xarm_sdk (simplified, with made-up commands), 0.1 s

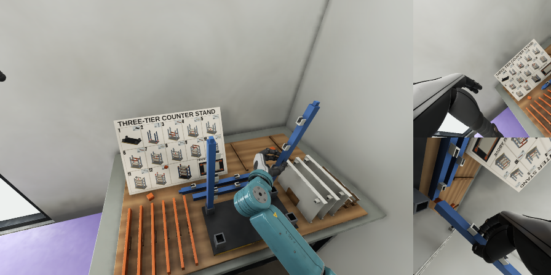R 448 -376 1026, 8 -99 -12, 100 8 3, 14, tips 18 35 122, 25 64 124, 5 64 123. L 418 221 1355, 0 0 -100, -100 0 0, 96, tips 15 12 123, 21 -106 124, 4 -106 125. Base. Head -16 38. Camera 131 -24 1438, 76 -22 -61, -27 -96 0
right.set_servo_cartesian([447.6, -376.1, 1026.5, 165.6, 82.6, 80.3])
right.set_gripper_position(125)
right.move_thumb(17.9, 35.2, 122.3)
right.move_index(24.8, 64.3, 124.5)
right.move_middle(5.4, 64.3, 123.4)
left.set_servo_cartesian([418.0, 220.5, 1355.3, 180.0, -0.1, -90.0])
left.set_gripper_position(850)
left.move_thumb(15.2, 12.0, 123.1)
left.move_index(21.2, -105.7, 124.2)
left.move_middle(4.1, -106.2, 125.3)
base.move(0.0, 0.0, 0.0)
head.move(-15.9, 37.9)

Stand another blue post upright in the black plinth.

right.set_servo_cartesian([432.6, -369.4, 1021.4, 223.1, 89.0, 135.7])
right.set_gripper_position(0)
right.move_thumb(19.2, 56.8, 112.6)
right.move_index(22.5, 52.3, 120.7)
right.move_middle(5.2, 53.4, 118.5)
left.set_servo_cartesian([417.8, 220.7, 1355.3, 180.0, -0.1, -90.0])
base.move(0.0, -0.2, 0.0)
